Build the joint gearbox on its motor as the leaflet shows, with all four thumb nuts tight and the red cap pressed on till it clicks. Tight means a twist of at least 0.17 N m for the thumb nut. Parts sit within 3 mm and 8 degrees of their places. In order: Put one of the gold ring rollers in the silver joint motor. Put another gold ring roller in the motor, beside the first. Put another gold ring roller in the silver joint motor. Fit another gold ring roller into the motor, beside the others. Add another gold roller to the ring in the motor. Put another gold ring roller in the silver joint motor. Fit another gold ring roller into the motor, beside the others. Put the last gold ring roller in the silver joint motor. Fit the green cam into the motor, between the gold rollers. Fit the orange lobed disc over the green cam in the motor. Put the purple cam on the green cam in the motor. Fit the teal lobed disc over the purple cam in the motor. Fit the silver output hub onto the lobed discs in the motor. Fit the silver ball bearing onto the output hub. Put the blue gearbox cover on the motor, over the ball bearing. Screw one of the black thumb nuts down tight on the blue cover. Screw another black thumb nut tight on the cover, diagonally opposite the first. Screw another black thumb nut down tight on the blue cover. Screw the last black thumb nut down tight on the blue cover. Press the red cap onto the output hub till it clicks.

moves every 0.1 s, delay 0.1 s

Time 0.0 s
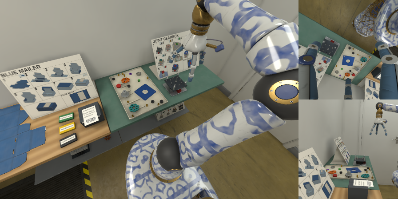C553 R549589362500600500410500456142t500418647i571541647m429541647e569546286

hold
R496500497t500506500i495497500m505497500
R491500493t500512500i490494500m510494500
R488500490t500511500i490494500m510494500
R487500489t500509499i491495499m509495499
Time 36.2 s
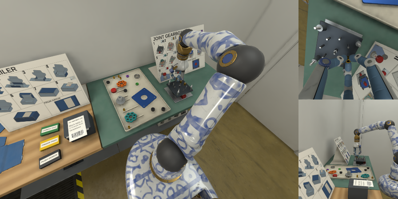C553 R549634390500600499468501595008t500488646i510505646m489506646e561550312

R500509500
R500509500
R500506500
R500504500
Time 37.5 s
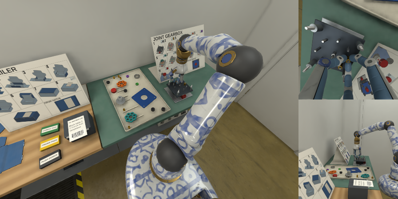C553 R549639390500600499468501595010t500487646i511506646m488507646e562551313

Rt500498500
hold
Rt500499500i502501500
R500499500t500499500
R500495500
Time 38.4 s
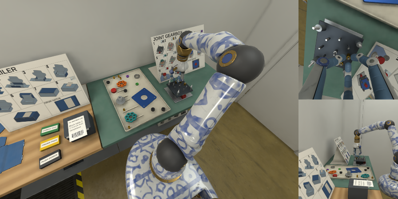C553 R549633390500600499468501595016t500484646i514508646m486508646e561550312

R500483500
R500489500
hold
hold
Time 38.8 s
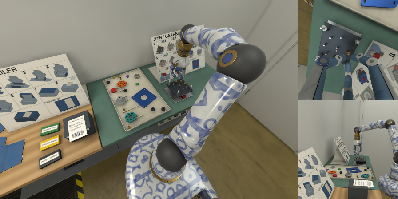C553 R549629390500600499468501595016t500484646i514508646m486508646e560549311

hold
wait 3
R497495499500499501500
R492489496500497501500t500507497i491495496m509495496
R482487489500493500500t500502500i499499500m501500500
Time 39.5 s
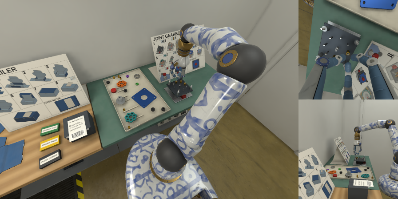C553 R548627389499600499467501594015t500484646i513508646m487508646e560549310

R470489483500489500500t500505498i494496497m506497497e484487486
R461493478500486500500t500513493i484491490m516491490
R457499476500483500500t500501500i499499500m501499500
R456505475499481500500t500506497i492495495m508495495
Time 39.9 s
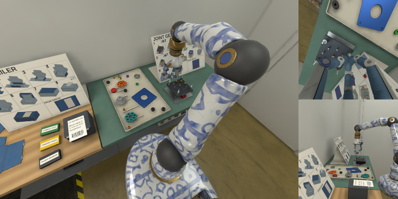C553 R532623380500600500447500585000t500492644i506503643m494503643e552542303

R457508476499480500500t500496503i504503503m496503503
R457510476499479501500t500496502i505503503m495503503e488494493
R457511475499479501500t500496502
R456512475500478501500
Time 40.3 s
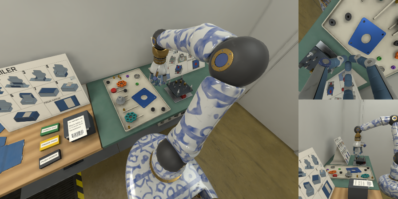C553 R516627371500600499427501568007t500488646i510505646m490505645e548540300

R457512476500477501500
R458512476499478500500
R456512476499479500500
R457511476500480501500
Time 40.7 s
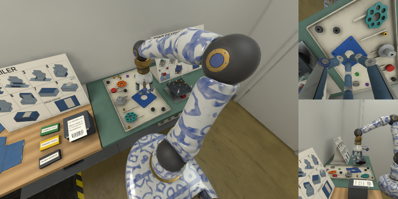C553 R494633359501600499407501536010t500487646i511506646m489506646e543539302

R458511476500480501500
R457512476500482501500
R459513478499484501500
R467514482499487501500
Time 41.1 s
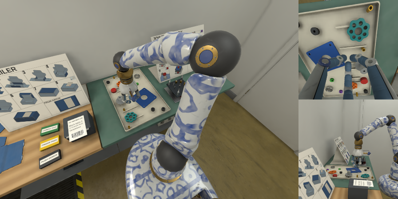C553 R478637349501600500401501512010t500487646i511506646m489506646e539540307

R476516487500490501500
R486515492500494501500
R494512496500496501500
R498506499
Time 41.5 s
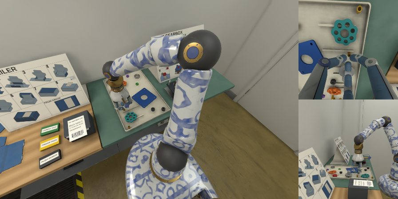C553 R468645344501600499400501497010t500487646i511506646m489506646e534543316

hold
hold
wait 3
R501499501
hold
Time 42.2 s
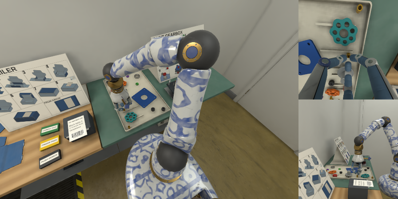C553 R468645344500600499400500497010t500487646i511506646m489506646e534543316

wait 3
R500500500
hold
hold
R499503499
R498506498
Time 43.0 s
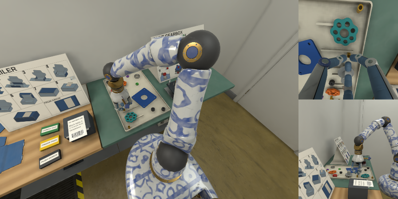C553 R468645344500600499400500497010t500487646i511506646m489506646e534544316

R498506499
R500506500
R500505500
R500504500
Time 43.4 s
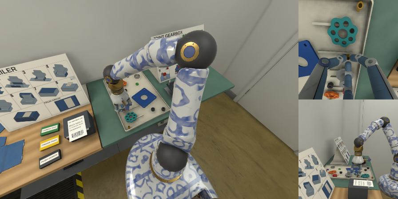C553 R468648344500600499400500497010t500487646i511506646m489506646e533544318

R498503502
R496502504
R497502503
R499504501
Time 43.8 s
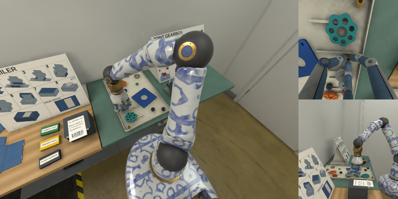C553 R466649345500600499400500497010t500487646i511506646m489506646e532545320

hold
hold
Ri499500500
hold
Ri497499500m502499500
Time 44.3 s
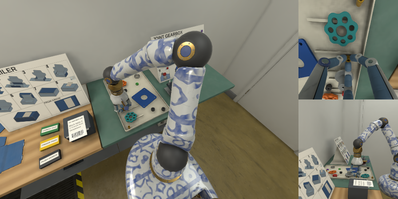C553 R466650345500600499400500497011t500487647i512507647m488506646e532546320

Ri496497500m504498500
Ri500499500m502499500
Rt500503499i496498498m504498498
Rt500505498i494497496m505498497
hold
